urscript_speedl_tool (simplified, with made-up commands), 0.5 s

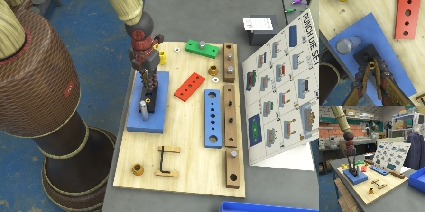R -83 819 627, 1 100 0, 82 -1 -58, 12. Base. Camera 1774, -5 84 54, 100 5 0

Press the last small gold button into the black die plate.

speedl(in_tool([-0.002, -0.004, 0.021, -0.01, 0.01, 0.00]), a=5)
rq_move(238)
set_base([0.000, 0.000, 0.000])
